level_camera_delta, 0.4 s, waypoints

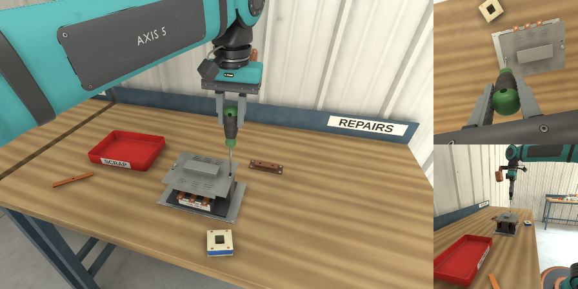R 27 248 432, 0 100 0, -96 0 29, 31. Base. Camera 515, -1 59 81, 100 2 0

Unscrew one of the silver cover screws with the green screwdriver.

R503501500499387501492 B500500500
